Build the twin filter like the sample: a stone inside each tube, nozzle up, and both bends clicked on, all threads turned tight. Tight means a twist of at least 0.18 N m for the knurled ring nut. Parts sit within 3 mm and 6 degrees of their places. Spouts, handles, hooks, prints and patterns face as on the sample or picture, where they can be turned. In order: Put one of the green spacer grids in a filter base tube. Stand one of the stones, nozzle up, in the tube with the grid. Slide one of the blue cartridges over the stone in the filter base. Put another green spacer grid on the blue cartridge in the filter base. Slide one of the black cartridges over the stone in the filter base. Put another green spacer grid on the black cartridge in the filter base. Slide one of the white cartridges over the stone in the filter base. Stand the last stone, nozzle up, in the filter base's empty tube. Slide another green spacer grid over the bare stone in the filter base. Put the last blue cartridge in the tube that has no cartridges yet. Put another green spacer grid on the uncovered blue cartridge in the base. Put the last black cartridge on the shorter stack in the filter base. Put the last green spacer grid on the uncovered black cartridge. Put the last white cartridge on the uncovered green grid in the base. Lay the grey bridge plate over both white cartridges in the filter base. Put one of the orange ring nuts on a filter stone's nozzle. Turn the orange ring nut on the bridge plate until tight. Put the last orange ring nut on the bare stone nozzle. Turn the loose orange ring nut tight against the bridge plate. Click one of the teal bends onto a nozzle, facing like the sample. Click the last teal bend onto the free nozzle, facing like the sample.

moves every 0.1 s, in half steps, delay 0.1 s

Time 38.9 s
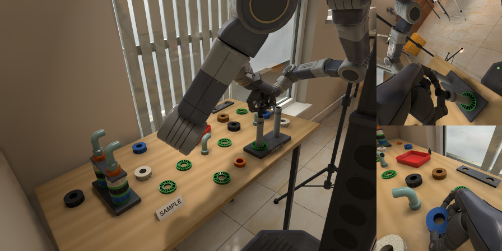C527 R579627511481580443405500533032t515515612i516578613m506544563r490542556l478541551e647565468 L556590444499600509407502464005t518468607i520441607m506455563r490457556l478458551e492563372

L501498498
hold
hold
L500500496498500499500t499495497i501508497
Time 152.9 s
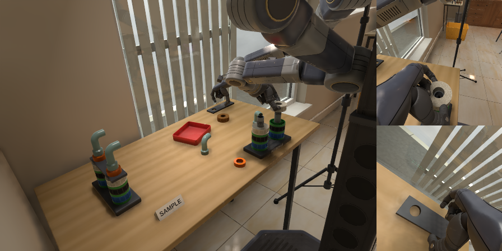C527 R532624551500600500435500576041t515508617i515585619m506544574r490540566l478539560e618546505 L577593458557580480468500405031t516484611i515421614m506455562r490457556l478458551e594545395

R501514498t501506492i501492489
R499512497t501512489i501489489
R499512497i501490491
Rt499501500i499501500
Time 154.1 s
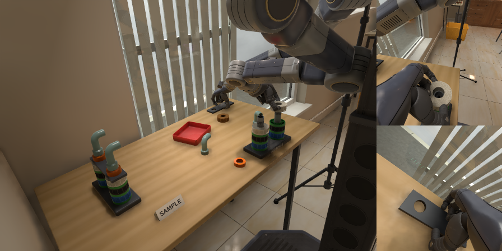C527 R532631551500600500435500576026t516518609i517575608m506544569r490540562l479540556e616548503 L577593458557580480468500405031t516484611i515421614m506455562r490457556l478458551e593545395

Rm500500497r500501497l500501498
R501496498e498492505 L501502498
R501494498m500500497r500501498l500501498 L501506498
R499486497 L499518497
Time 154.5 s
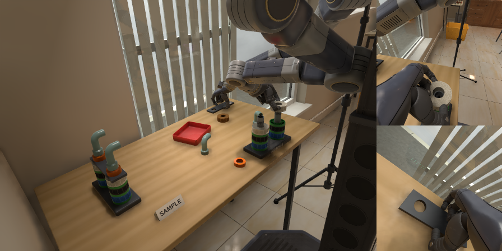C527 R532631550500600500435500576027t516518607i516575608m506544566r490540559l478540553e616547504 L577593458557580480468500405031t516484611i515421614m506455562r490457556l478458551e593545395

R500478496500498500500 L500532496
R502470490500492500500m500501499r500501499l500501499 L500540496
R506468481500486500500 L499544497
R509468474500478500500 L499538497t500494499i501506499
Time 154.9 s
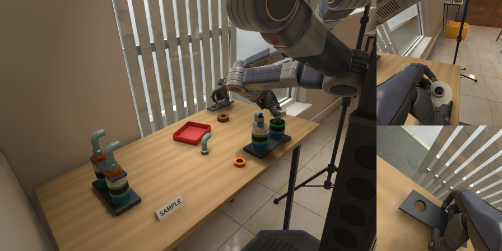C527 R532627550500600500433500574027t516518607i516575608m507544563r490541557l478541552e618546505 L577600458557580480467500405031t516484611i515421614m506455562r490457556l478458551e592547394

R511472465500472500500r500502499 L499524497t501500500i500501500e495504507
R513476462500466500500 L501510498t500502503i500499503
R514478458500464500500e530466516 Lt500502504i500498505
R514478458500464500500 L497494497t500503507i500497507
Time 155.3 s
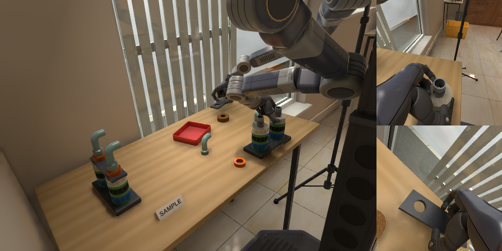C527 R534621543500600500419500558027t516518607i516575608m506545563r490543556l478542551e626542506 L577606458557580480468500405034t516486612i515419615m506455562r490457556l478458551e591548395

R512478457500464500500 L492488499
R512478457500464500500 L486476502t500503504i500498501m500501504r500502504l500501502
R514480458498464499500 L478462506500498500500t499503501i500498499m500501506r500501503l501502505
R513480460498462499500 L473448506500494500500t499504501r500502507l500501504
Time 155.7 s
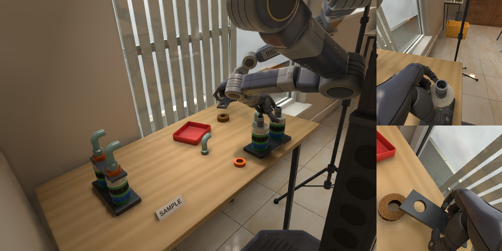C527 R537617534500600501406500534027t516518607i516575608m506545563r490543556l478542551e632534509 L575603459557580480468500405038t516489619i515416621m506455563r490457556l478459552e591548395

R512478457500462500500 L468438503500490500500i500498500m500500506r500500504
R513478456500464500500 L460440502500482500500m500500505r500500504l500500502
R512478457500464500500 L450448500500476500500m500501505r500500502e492506508
R514478458500462500500 L438462497500474500500r500500502e484514512
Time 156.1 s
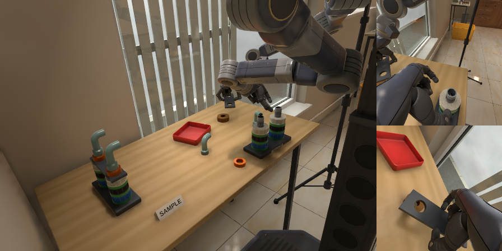C527 R541612525500600500400500506027t516518607i516575608m506545563r490543556l478542551e636532509 L568591460558580485476500403043t515493620i515414620m506456571r490459563l478460556e591546399

R512480457500462500500 L421478496501472498500r500500502l500500502
R511480459500464500500e507496499 L409492497501470498500m500500501r500500502
R512480457498464499500 L403498497500470500500r500501501
R514480458498464499500 L401504496500470500500r500501501l501500501
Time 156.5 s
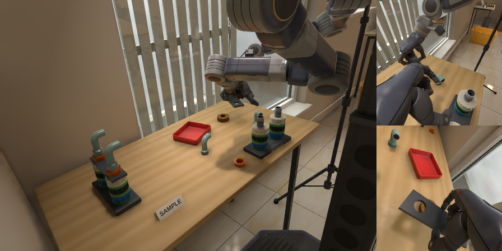C527 R543608516500600500402500478027t516518607i516575608m506545563r490543556l478542551e639531508 L551585461561580499498500400042t515493620i515414620m506457574r490459565l478460558e586549404

R514480458500464500500 L404510495500470500500e453526527
R514480458500462500500 L410518495500470500500l501501501e448544499
R514478458500462500500 L413530494500470500500e445558471
R514478458500464500500 L415540495502470501500e447558457
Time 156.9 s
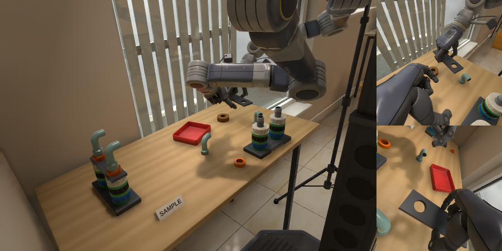C527 R547604508500600500413500451027t516518607i516575608m506545563r490543556l478542551e640531508 L530588461559580512521500402043t515493620i515414620m506457574r490460566l479460559e575555409

R512480457501464498500 L417546496502470501500e449552451
R512480457501464498500 L425546495500472500500e455544449
R514480458500464500500 L438542497500476500500e460534452
R514480458498464499500 L453532497501482503500e471524461
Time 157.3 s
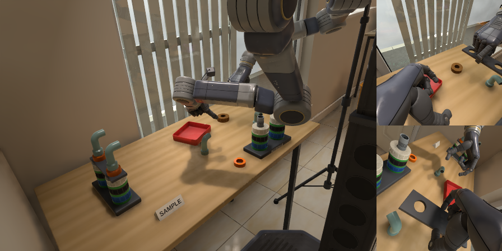C527 R549600500500600501427500431027t516518607i516575608m506545563r490543556l478542551e639528510 L513596461556579524540500408043t515493620i515414620m506457574r490460566l479461560e564567399

R514480458498464499500 L469522497501486503500e481514474
R514480458500464500500 L483512499e489508486
R514478458500464500500 L495504498
R514478458500464500500 L499500497500498500500
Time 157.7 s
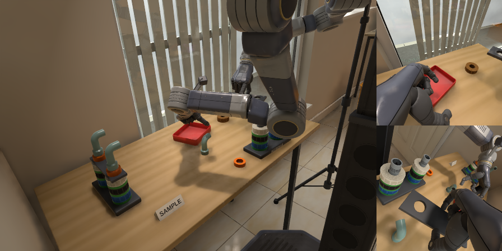C527 R553595490500600500453500412027t516518607i516575608m506545563r490543556l478542551e636526511 L504603461552580531551500414043t515493620i515414620m506457574r490460566l479461560e559571392

R512480457500464500500e475486511
R514482458500464500500e473484512
R514482458500464500500t501511498i502489495
R515484456501464498500
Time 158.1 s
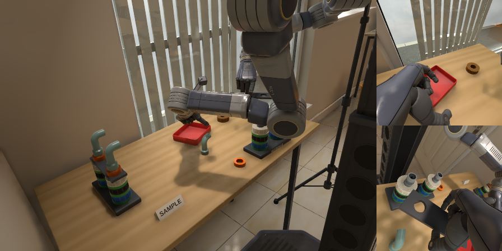C527 R556591481499600500479500402027t516518607i516575608m506545563r490543556l478542551e632523514 L503603461552580531552500414043t515493620i515414620m506457574r490460566l479461560e559571393

R515488456501464498500
R513494456498464499500
R514498454498464499500e464498506
R517498453500464500500e460492506
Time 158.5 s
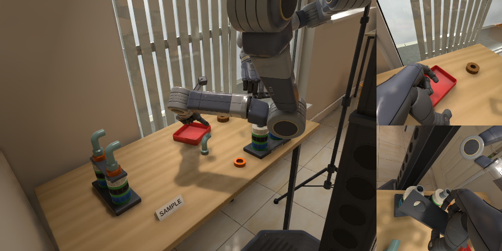C527 R559589472500600500507500400027t517517608i517575607m506545563r490543556l478542551e625523515 L503603461552580531552500414043t515493620i515414620m506457574r490460566l479461560e559571393

R516498454500464500500
R516498454500464500500
R516500454500464500500
R515500456500466500500
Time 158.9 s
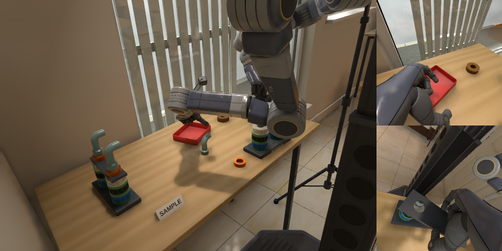C527 R562588462500600500535500406027t517517608i517575607m506545563r490543556l478542551e617522516 L503603461552580531552500414043t515493620i515414620m506457574r490460566l479461560e559571393

R514504458500468500500
R512508464500472500500
R509510474500480500500e467502496
R505510483500488500500
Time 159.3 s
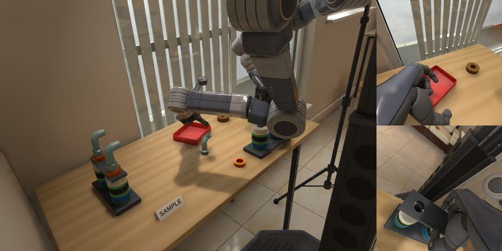C527 R565589454500600500555500416027t517517608i517575607m506545563r490543556l478542551e607524515 L503603461552580531552500414043t515493620i515414620m506457574r490460566l479461560e559571393

R503510493500494500500
R502508496
hold
hold
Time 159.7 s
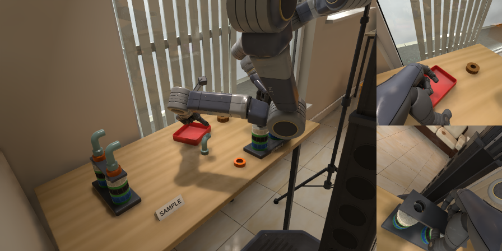C527 R566592451500600500562500421027t517517608i517575607m506545563r490543556l478542551e604524515 L503603461552580531552500414043t515493620i515414620m506457574r490460566l479461560e559571393

hold
R501502498
R501504498
R502508496498500499500
R502510496498502499500
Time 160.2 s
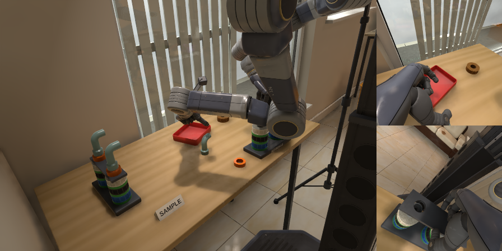C527 R566593451500600500562500421027t517517608i517575607m506545563r490543556l478542551e604525515 L503603461552580531552500414043t515493620i515414620m506457574r490460566l479461560e559571393

R500512496
R500512496
R501508498
R503504499
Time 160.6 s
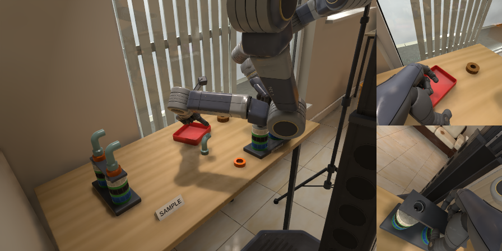C527 R566595450500600499561499421027t517517608i517575607m506545563r490543556l478542551e605527514 L503603461552580531552500414043t515493620i515414620m506457574r490460566l479461560e559571393

R501502498
hold
hold
hold
R501504498 L493494490e488506488
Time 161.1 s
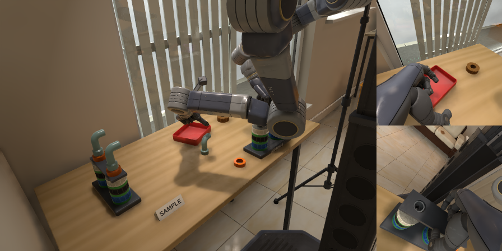C527 R566596450500600499561499421027t517517608i517575607m506545563r490543556l478542551e605527514 L503603461552580531552500414043t515493620i515414620m506457574r490460566l479461560e559571393

R501508498 L484490482e474512475
R501516498 L471484472e455520454
R501522498 L458478462e432526431
R502526496 L446474448e411524408
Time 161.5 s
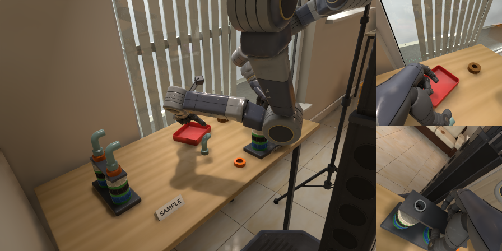C527 R566598451500600499561499421027t517517608i517575607m506545563r490543556l478542551e605528514 L501601459552580531552500414043t515493620i515414620m506457574r490460566l479461560e554574387

R501524498t501508499i501492497 L436468441
R501516498t500503500i500497499 L430462441
R501510498t500499500i500501500 L430464436
Rt499498500i500502500 L432464437
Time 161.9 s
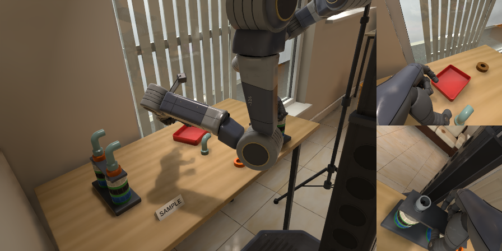C527 R566603450500600499561499421028t517517608i517575607m506545563r490543556l478542551e605530513 L486594446552580531552500414043t515493620i515414620m506457574r490460566l479461560e534577368

Rt499496502i500504501 L433464440
Rt499495504i499505504 L433466440
R503498499t499494507i499508509m500499505r500498504l501498503 L434468440
R503490499t499497505i499506508m500499506l500499503 L442470448e446472463
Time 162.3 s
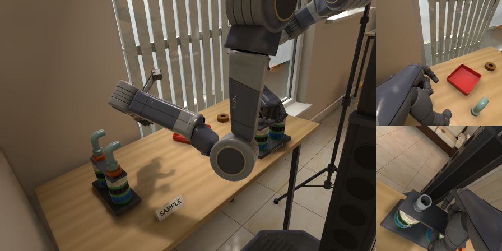C527 R566604450500600499561499421034t516513610i517578608m506545563r490543556l478542551e604531513 L470586432552580531552500414043t515493620i515414620m506457574r490460566l479461560e518573357

R501478498t499498503m500501507r500498507l500499504 L455474458e455474469
R497466497m500500506r500500504l500499502 L468482468
R491456491t500503497i500495494m500500506r500499506l501498506 L480488480
R475456478500502500500t502513491i501488491e467484501 L493494490
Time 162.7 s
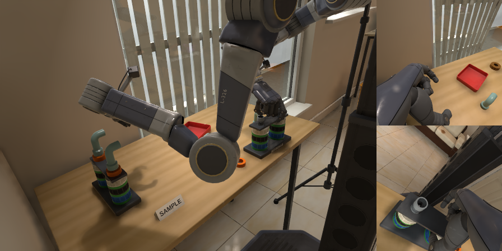C527 R566599450500600499561499421040t515509615i515585616m506545570r490541562l478540555e604529513 L459581423552580531552500414043t515493620i515414620m506457574r490460566l479461560e509568351

R461464465500504500500i501489493e449490493
R445482452500506500500t501510494i501491496e432504481
R435500445500506500500t500500498i500498499e423514470
R433520444500506500500t500504499i501494498m500500498r500500498l500501498e425522462
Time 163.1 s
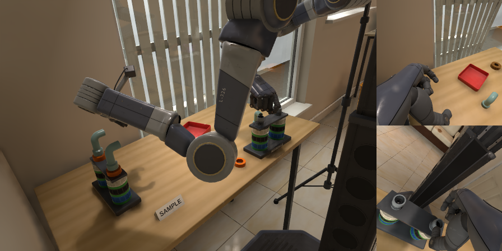C527 R557592443501600499559499419021t517522607i517572608m506544574r490540566l479539560e594527511 L458580422552580531552500414043t515493620i515414620m506457574r490460566l479461560e508567350

R438538447501506503500t500501500i500499500m500499500r499500500l500500499e435526458
R449558453501506503500e448532455
R454570460499508502500t500501500i500498500r500500501e457536453
R462570468499506502500t501500500i500501500l500500501e467534457
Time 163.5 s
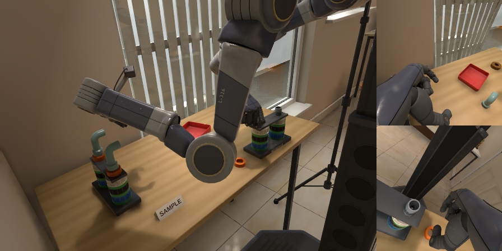C527 R544598432501600500556500417017t516524606i517569607m506544573r490540565l478539559e578533502 L458580421552580531552500414043t515493620i515414620m506457574r490460566l479461560e508567350

R470560474501504503500 L502498501
R480542480501504503500
R488526488
R496512494
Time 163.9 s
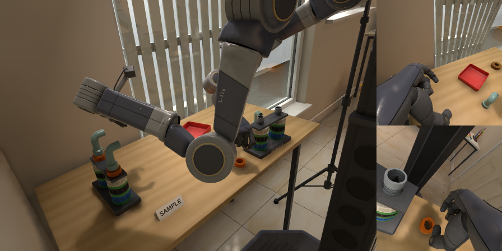C527 R536613425501600500552500415017t517524606i517570607m506543574r490540566l478539560e572539493 L458580422552580531552500414043t515493620i515414620m506457574r490460566l479461560e508567350

hold
hold
hold
R502500501
L504498500
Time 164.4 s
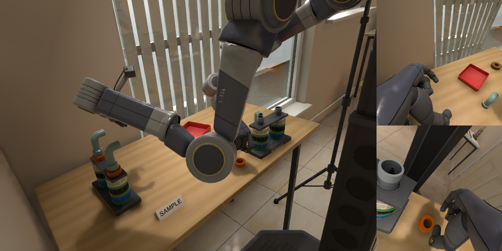C527 R534615424500600500552500414018t517524606i517570607m506543574r490540566l478539560e572540492 L458580422552580531552500414043t515493620i515414620m506457574r490460566l479461560e508567350

hold
L504500500
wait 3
Rt500499502i500501503
Rt500495508i498508511
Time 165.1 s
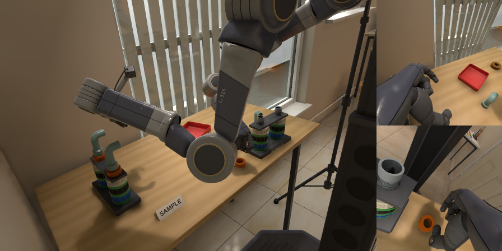C527 R534615424500600500552500414018t517524606i517570607m506543574r490540566l478539560e572540492 L458580422552580531552500414043t515493620i515414620m506457574r490460566l479461560e508567350

Rt501484517i498521517
Rt501474516i498528513
Rt498470508i500523505
Rt498479501
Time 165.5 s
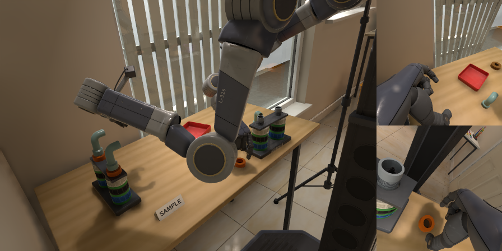C527 R534615424500600500552500414051t518503624i514596625m506543574r490540566l478539560e572540492 L458580422552580531552500414043t515493620i515414620m506457574r490460566l479461560e508567350

Rt498490498i501506499
Rt499496499
hold
Rt499499500
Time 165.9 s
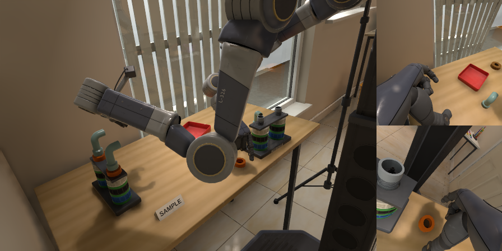C527 R534615424500600500552500414072t515487623i515605624m506543574r490540566l478539560e572540492 L458580422552580531552500414043t515493620i515414620m506457574r490460566l479461560e508567350

hold
Rt500507502i500494502
Rt500512502i500483502
R503502499t500511501
Rt500511500i500489500
R504504500t500509499i500491499
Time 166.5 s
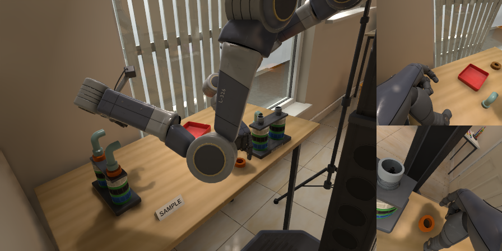C527 R534616424500600500552500414054t515498625i515591626m506543574r490540566l478539560e572540492 L458580422552580531552500414043t515493620i515414620m506457574r490460566l479461560e508567350

R504504502t500511500i500497500
R502506501t500505500i500496500
R503506499t500505500i500496500
R503504499t500504500
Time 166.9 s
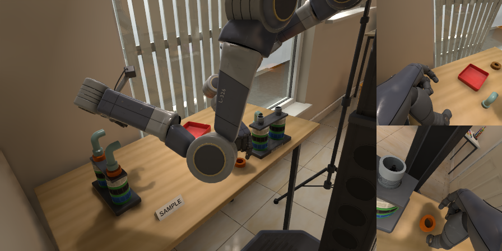C527 R534617425500600500552500414041t515508624i515584626m506543574r490540566l478539560e572541492 L458580422552580531552500414043t515493620i515414620m506457574r490460566l479461560e508567350

R503504499
R504504500i500497500
R504506500t499500500i499500500
R502508501500502500500t500502500i500497500
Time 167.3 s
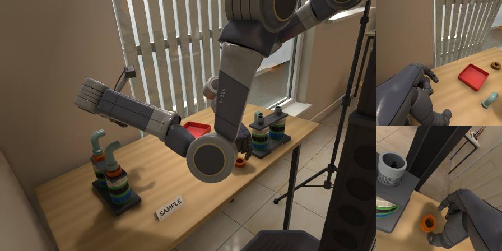C527 R534618424500600500552500414034t515513624i515580625m506543574r490540566l478539560e572542492 L458580422552580531552500414043t515493620i515414620m506457574r490460566l479461560e508567350

R502522501t500501500i500501500
R502538501500500500500e496512485
R504538500
R503524499
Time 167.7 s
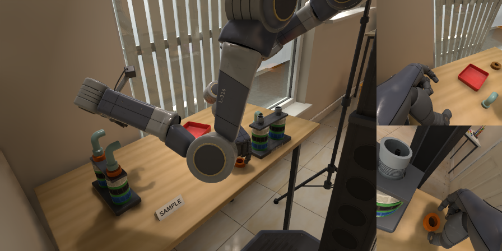C527 R534622425500600500551500414032t515514624i515579625m506543574r490540566l478539560e572544490 L458580422552580531552500414043t515493620i515414620m506457574r490460566l479461560e508567350

R503510499
R502502501
R502500501
Rt500502500i500498500
